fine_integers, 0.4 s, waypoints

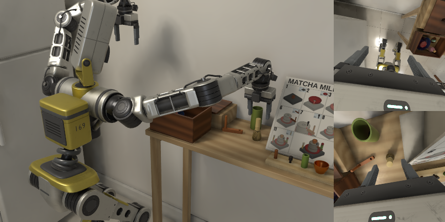R 485 -526 119, 14 1 -99, 6 -100 0, 64. L 367 92 358, 0 0 -100, 0 -100 0, 110. Base. Camera -777 -1082 733, 70 58 -41, 63 -77 -1
48546,-52618,11874,-31296,-927,-2141,6377,36675,9177,35771,31407,-13,4,11000,0,0,0

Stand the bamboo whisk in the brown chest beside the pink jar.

48658,-52709,7788,-31290,-923,-2117,6377,36716,9122,35744,31412,-13,0,11000,22,1,5
